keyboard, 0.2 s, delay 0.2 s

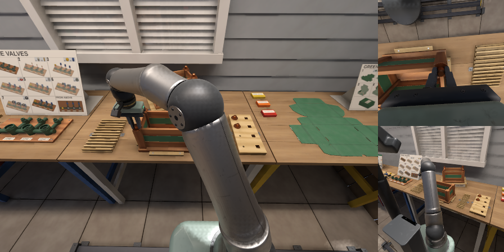R -241 452 455, 0 100 1, -100 0 1, 19. Base. Camera 1446, 0 71 71, 100 0 0

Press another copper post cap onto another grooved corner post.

> z21
